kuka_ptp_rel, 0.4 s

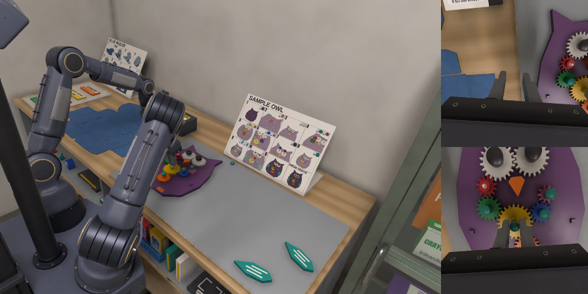R joints -31 52 10 83 -40 55 62, 494 80 71, 21 0 -98, 0 -100 0, 17. L joints -8 32 -16 85 -10 50 -11, 562 266 112, 21 -4 -98, -17 -99 0, 29. Torso joints 507. Base. Camera -141 -694 799, 65 53 -55, 67 -74 7

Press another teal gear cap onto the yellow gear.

R: PTP_REL {A1 0.10, A2 0.55, A3 -0.30, A4 0.77, A5 -0.42, A6 -1.27, A7 0.12}
R: GRIP(0.0)
